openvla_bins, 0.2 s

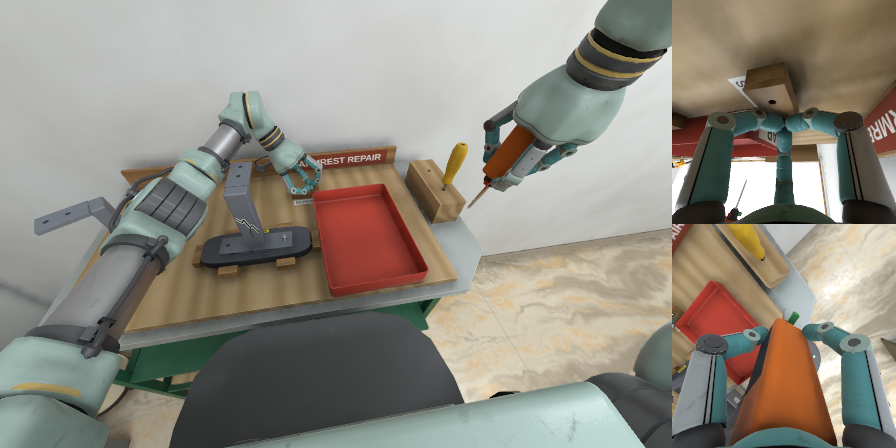R 265 -86 368, 4 43 90, 49 78 -39, 41, tips 0 -28 145, 28 16 146, -23 12 146. L -67 -104 659, 52 60 60, -34 -50 80, 6, tips 0 11 132, 9 -5 132, -10 -5 133. Base. Head -8 48. Camera 1316, 0 -67 -75

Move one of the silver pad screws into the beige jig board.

128 128 128 128 128 128 47 128 128 128 128 128 128 128 128 128 128 128 128 128 128 128 13 128 130 128 129 127 128 126 126 129 128 128 128 128 128
